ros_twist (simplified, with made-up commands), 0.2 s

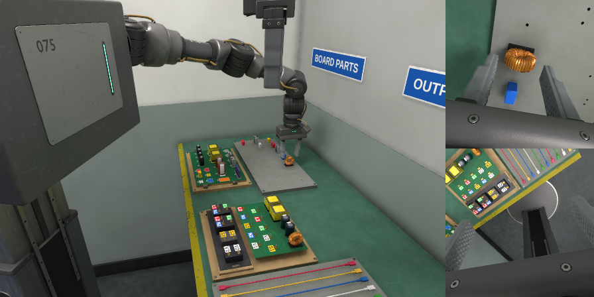R 457 7 488, 0 0 -100, 0 -100 0, 110. L 510 630 56, 0 1 -100, -92 -39 0, 49. Base. Camera 473 -439 564, -20 89 -42, 98 20 -3

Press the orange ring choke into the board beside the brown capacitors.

right_twist: {linear: {x: 0.000, y: 0.000, z: 0.000}, angular: {x: 0.00, y: 0.00, z: 0.00}}
right_gripper: {position: 0.110}
left_twist: {linear: {x: 0.000, y: -0.001, z: -0.066}, angular: {x: 0.00, y: 0.00, z: 0.02}}
left_gripper: {position: 0.049}
cmd_vel: {linear: {x: 0.000, y: 0.000}, angular: {z: 0.00}}
